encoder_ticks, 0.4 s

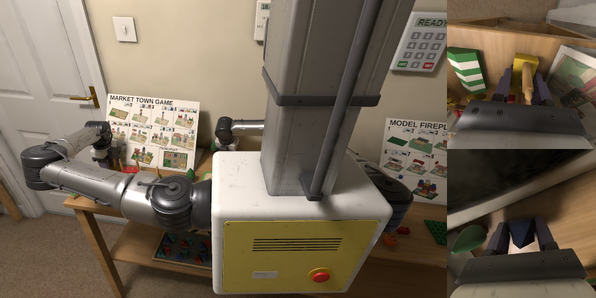R joints 86 -1 -98 74 69 -85 101, 577 87 22, 31 -14 -94, -39 -92 0, 49. L joints 99 75 -113 79 -85 77 -102, 484 603 24, 0 0 -100, 96 -26 0, 36. Torso joints 423. Base. Camera -351 141 676, 83 -3 -56, -2 -100 1
3027,2031,939,2887,2828,1077,3196,49,3178,2900,761,2947,1083,2923,885,36,423,0,0,2048

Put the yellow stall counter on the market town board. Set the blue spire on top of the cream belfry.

3029,2032,941,2888,2829,1075,3195,31,3176,2900,761,2946,1083,2920,885,26,423,0,0,2048
